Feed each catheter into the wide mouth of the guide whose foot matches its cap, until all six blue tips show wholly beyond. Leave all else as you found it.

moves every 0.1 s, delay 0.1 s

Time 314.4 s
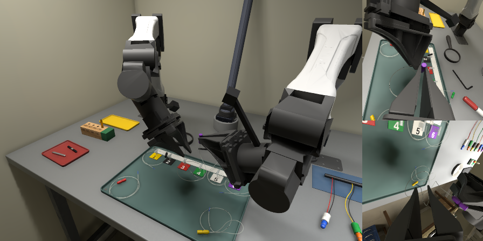C528 R501578350554577466583444506017 L511564349432543560564494577007

hold
hold
hold
hold
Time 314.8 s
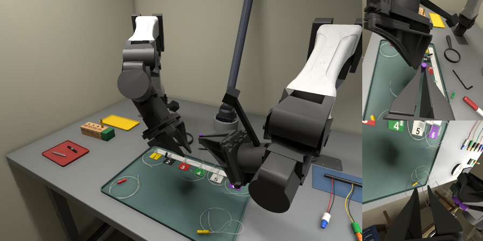C528 R501578350554577466583444506017 L511564349432543560564494577007

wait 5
R499493505499500500500
R495493504499501500500
hold
R495493504499501500497
hold
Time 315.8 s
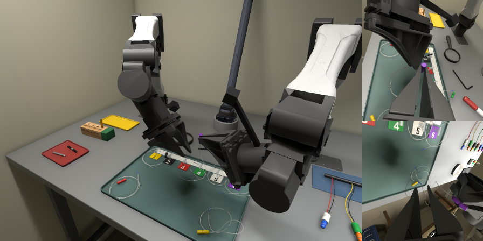C528 R501579350554577466583444506017 L511564349432543560564494577007

R497493504499501500497
hold
R497493504499501500497
hold
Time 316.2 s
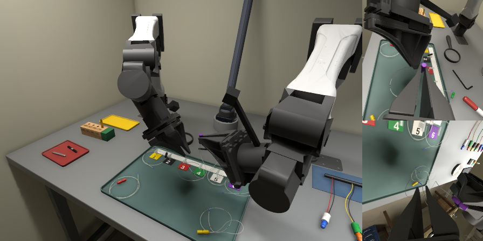C528 R501579350554577466583444505007 L511564349432543560564494577007

R497493504499501500497
hold
hold
hold
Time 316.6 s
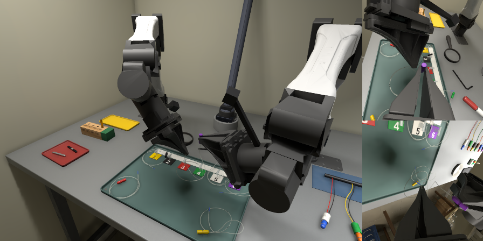C528 R501579350554577466583444505000 L511564349432543560564494577007

hold
L502490499
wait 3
R503502501501501498500 L509494498490501499500
R508510499503501497500 L518499496482504494500
R513515497504502496500 L530508495471508487500
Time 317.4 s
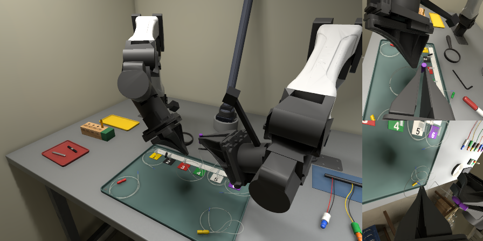C528 R501578350554577466583444505000 L511564349432544559564494577007

R517519496504502495500 L542515495463513480500
R521523494505503494500 L551522501459518474500
R526527494506503494500 L557530507458522469500
R530529494507503493500 L557534509456523466500
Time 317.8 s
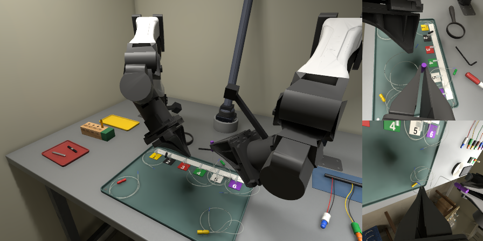C528 R504580349555576466582443503000 L519570348446568549571505571007

R532529493507503493500 L554534507455523466500
R532529492507504492500 L551533510455522466500
R533529491506504492500 L549533513455519466500
R533525488505505492500 L547532514453516470500
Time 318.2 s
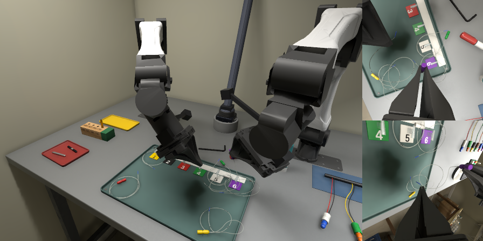C528 R511586348557576468579439499000 L531578352477594526585506552007

R534520484503505491500 L542529515450515476500
R533519484503504491500 L538527514447513484500
R531519485503504492500 L531525510446510492500
R528519486504503492500 L523528504451507499500
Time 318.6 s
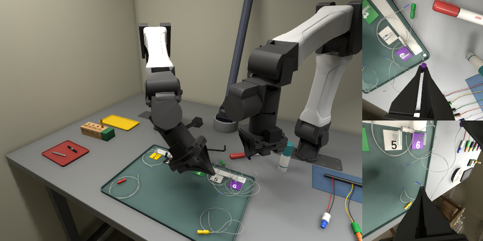C528 R519591345560574469576435494000 L544587364503599489595501531007

R526516487504503493500 L513531497458504504500
R522512488 L503534490469500505500
R518506488 L495532486479498505500
R514501489499501495500 L489522486
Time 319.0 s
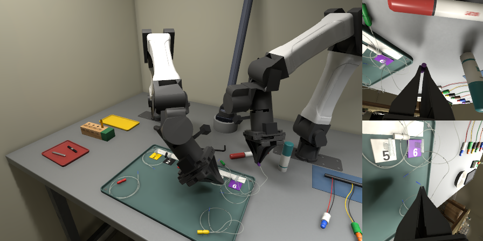C528 R524596344561573471574434488000 L553598368505590457598504520007

hold
hold
L493505495
hold
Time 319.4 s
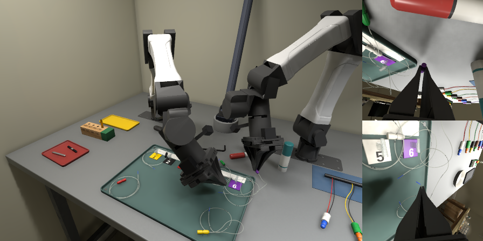C528 R525596343562572470573433488000 L550600365502587450597510522007

hold
hold
hold
hold
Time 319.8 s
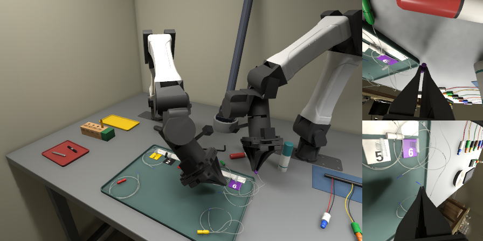C528 R525596343562572470573432488000 L550600365501586450597512522007

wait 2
R506511499501501499500 L501509500498501498500
R505520503502501501500 L501514501499503497500
R506524505503501502500 L501518504501504497500
R507526507 L500521507503504497500
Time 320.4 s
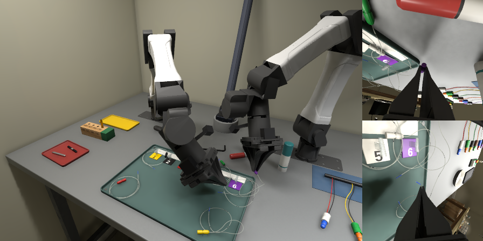C528 R525596342562572469572432488000 L550601365501586449597511522007

R506525506 L499517507
L498513507503503499507
R502519500
hold
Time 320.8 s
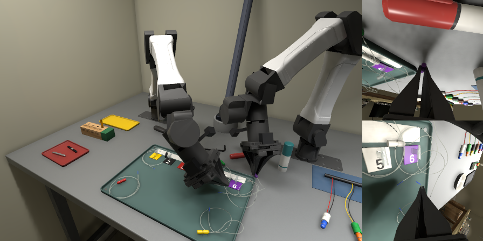C528 R527598344562573471573433488000 L550604366503587450597509521007

hold
hold
hold
hold
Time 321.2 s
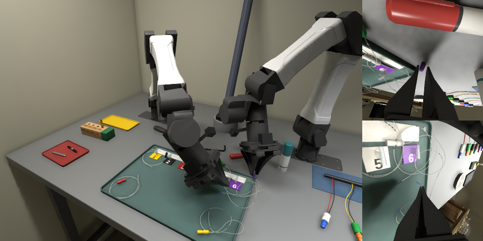C528 R527598344562572470573432488000 L550605366502587451597509520014

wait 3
L499489502501502501500
L498471500501501503500
L500451498
L502435495503503503500
